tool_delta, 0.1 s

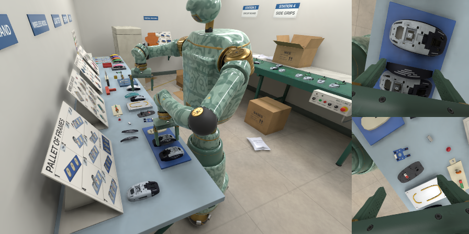R -194 383 988, -1 100 0, -99 -1 -14, 103. L -31 531 678, 9 98 -20, -91 0 -42, 93. Base. Camera 583, 1 51 86, 100 -2 0

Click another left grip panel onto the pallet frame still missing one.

R500500500 L496501502500502500498 B500500500
